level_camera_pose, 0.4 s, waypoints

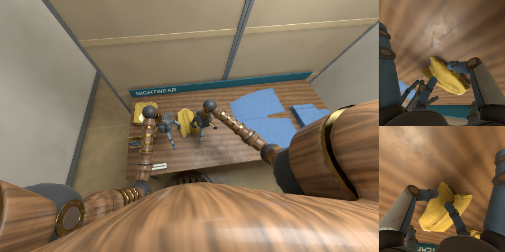R 72 896 442, -18 98 -2, -98 -18 -3, 28, tips 0 -25 176, 143 0 160, 0 23 175, -139 0 164. L -117 859 402, 37 93 6, -92 37 -15, 45, tips 0 33 179, 145 0 158, 0 -32 179, -144 0 159. Base. Camera 969, 0 89 45, 100 0 0
R518724361482598498402482497028t500500500i500500500m500500500r500500500 L471715350537593506408537485045t500500500i500500500m500500500r500500500 B500500500

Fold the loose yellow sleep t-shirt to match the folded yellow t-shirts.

R517732360487599500401487500023t500503499i500500501m500496499r496500496 L471715350537593506408537485046t500499500i501500500r498500498
